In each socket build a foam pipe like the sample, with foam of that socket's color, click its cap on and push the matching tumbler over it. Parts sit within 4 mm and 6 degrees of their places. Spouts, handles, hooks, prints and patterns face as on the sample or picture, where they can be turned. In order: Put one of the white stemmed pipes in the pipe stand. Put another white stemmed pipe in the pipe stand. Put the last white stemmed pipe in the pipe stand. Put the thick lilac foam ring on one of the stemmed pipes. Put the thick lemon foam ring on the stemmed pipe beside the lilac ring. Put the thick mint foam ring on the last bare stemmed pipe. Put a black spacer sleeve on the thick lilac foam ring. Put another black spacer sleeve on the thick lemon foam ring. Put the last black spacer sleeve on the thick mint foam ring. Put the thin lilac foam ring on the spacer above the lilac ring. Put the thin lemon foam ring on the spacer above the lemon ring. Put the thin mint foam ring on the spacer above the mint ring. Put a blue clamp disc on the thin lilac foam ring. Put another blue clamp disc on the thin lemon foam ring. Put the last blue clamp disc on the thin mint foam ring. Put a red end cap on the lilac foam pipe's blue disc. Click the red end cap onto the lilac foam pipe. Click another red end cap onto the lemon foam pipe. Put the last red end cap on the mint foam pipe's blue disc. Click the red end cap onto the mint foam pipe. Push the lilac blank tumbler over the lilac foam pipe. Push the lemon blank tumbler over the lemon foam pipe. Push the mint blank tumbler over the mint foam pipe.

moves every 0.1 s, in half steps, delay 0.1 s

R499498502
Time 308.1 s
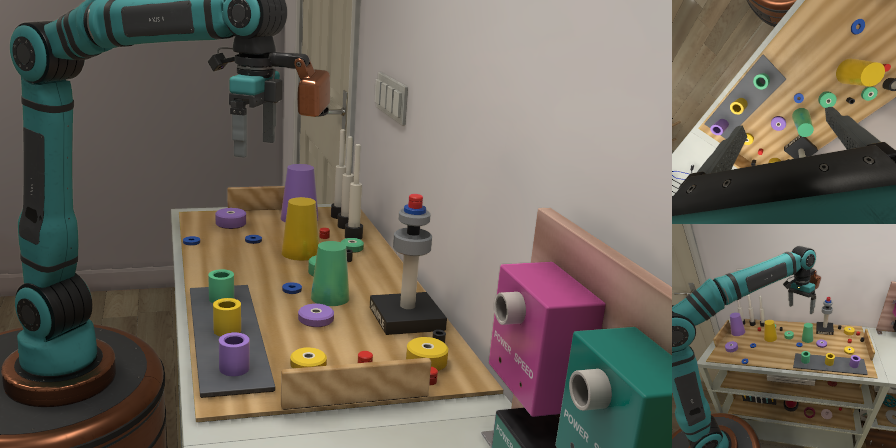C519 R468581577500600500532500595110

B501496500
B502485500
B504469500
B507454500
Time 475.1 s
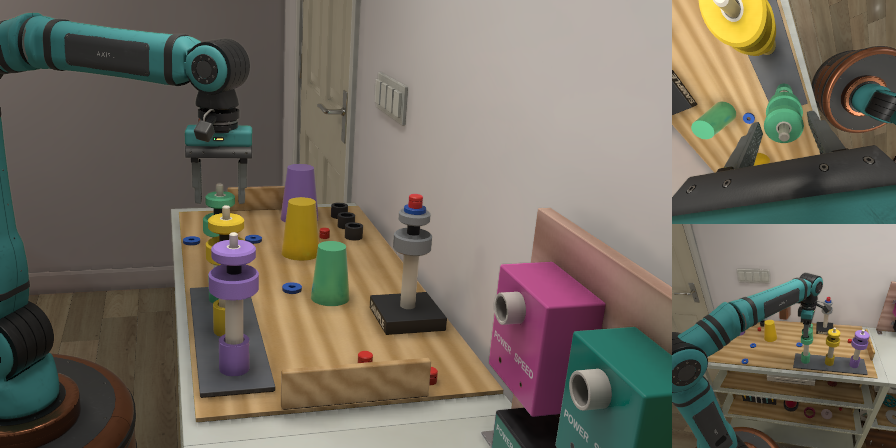C519 R454602564500600500400500490063

hold
R498474501
R499448504
R500422523
R502416547500498500487
R504448582
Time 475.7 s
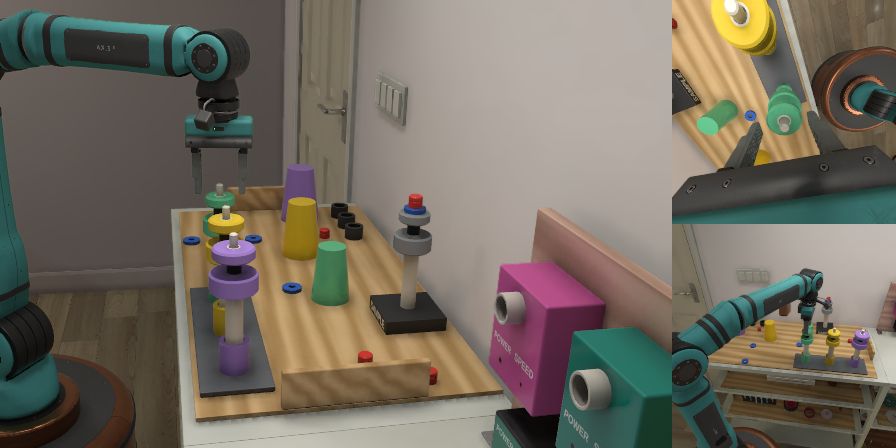C519 R454596565500600500400500490063

R505490609500496500500
R505532623
R506556627502496499500
R507570623502496499500
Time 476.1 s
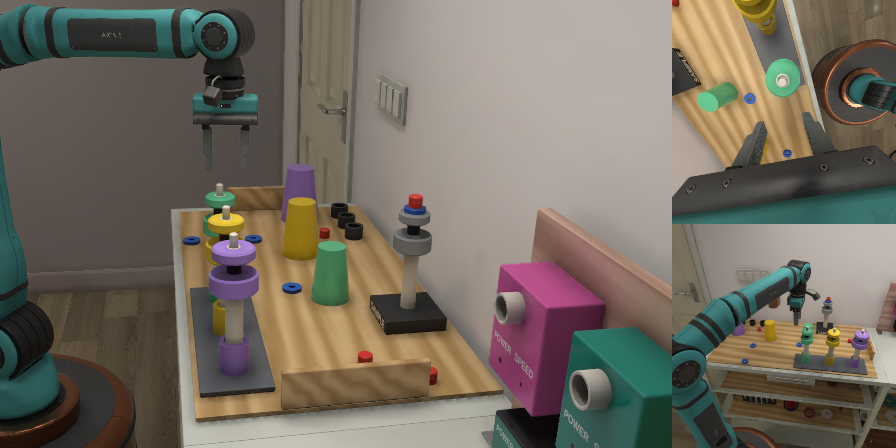C519 R455591580500600499401500488050

R506576621502496499500
R506580619502496499500
R505582617502496499500
R504584615502496499500
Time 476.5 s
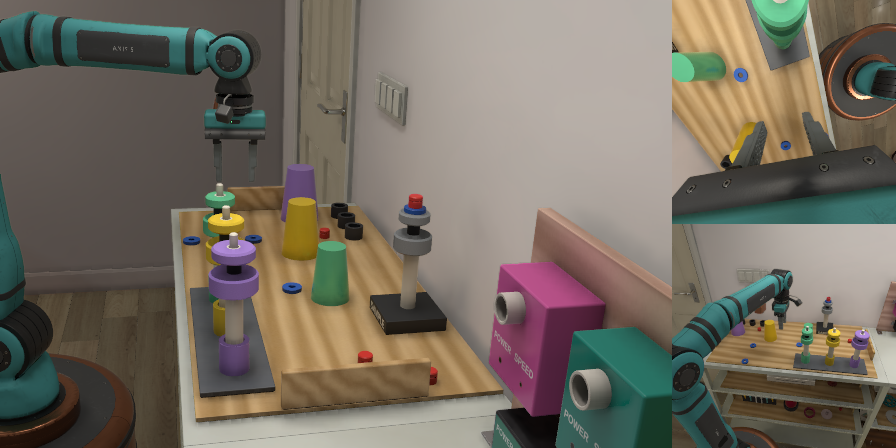C519 R456601597500600500401500487050

R506584614502496499500
R506586614502496499500
R506586614502496499500
R504588613502494499500
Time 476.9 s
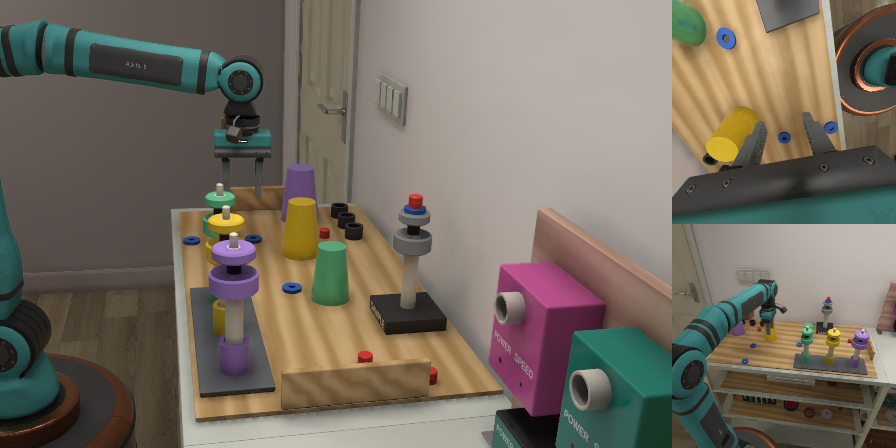C519 R458616618500600500401500484050

R504586613
R505588609502496499500
R505586602502496499500
R504576582
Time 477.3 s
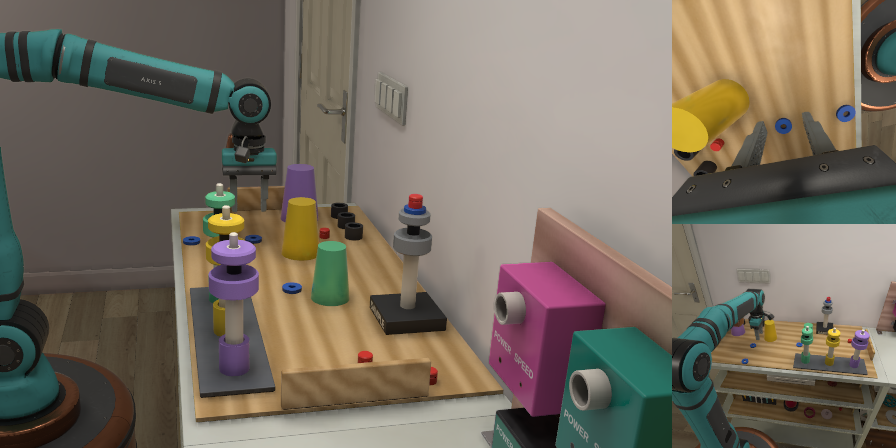C519 R459630636500600500402500482050

R501562558
R500538531
hold
R499504502
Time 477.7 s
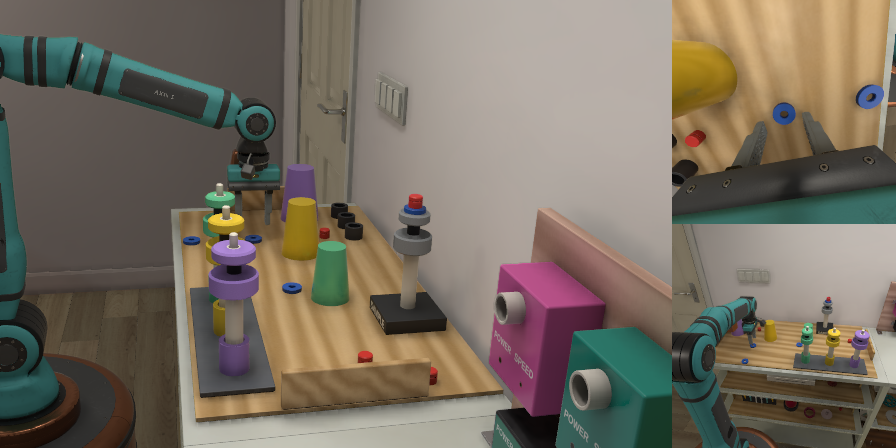C519 R460642647500600500402500480050

R498500499500500500500
hold
hold
R498510499
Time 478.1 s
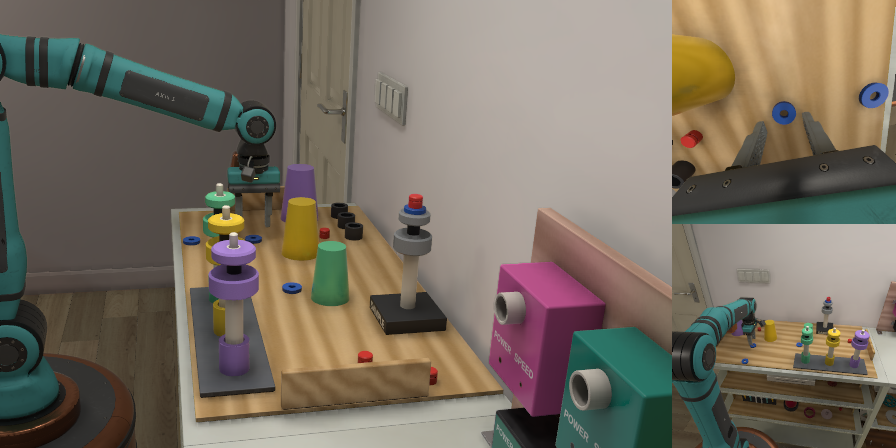C519 R460642648500600500402500480050

R498524499
R499536498
R499538498
R498532499
